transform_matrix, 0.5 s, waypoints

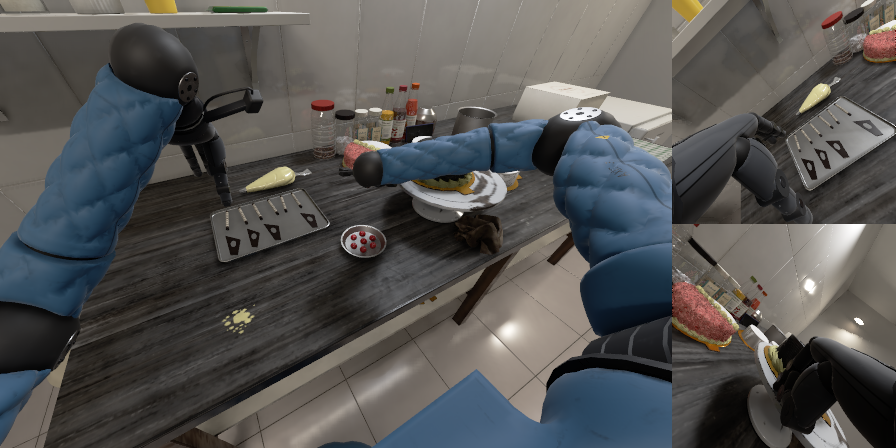R 584 -472 127, 10 -52 -85, 41 -76 51, 0, tips 24 43 81, 24 49 124, 6 44 75, -13 40 67. L 597 -29 241, -1 0 -100, -100 0 1, 96, tips 17 13 122, 29 -106 123, 6 -107 125, -18 -107 121. Camera 157 -40 482, 66 -34 -67, -46 -89 0
right matrix: 0.906 0.411 0.100 0.584 0.400 -0.756 -0.519 -0.472 -0.137 0.510 -0.849 0.127; gripper: 0.000; thumb: 0.024 0.043 0.081; index: 0.024 0.049 0.124; middle: 0.006 0.044 0.075; ring: -0.013 0.040 0.067
left matrix: 0.001 -1.000 -0.006 0.597 -1.000 -0.001 0.003 -0.029 -0.003 0.006 -1.000 0.241; gripper: 0.096; thumb: 0.017 0.013 0.122; index: 0.029 -0.106 0.123; middle: 0.006 -0.107 0.125; ring: -0.018 -0.107 0.121

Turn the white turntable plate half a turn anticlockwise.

right matrix: 0.906 0.412 0.101 0.582 0.401 -0.755 -0.518 -0.473 -0.137 0.510 -0.849 0.125; index: 0.023 0.049 0.125
left matrix: 0.000 -1.000 -0.001 0.597 -1.000 0.000 0.001 -0.029 -0.001 0.001 -1.000 0.242
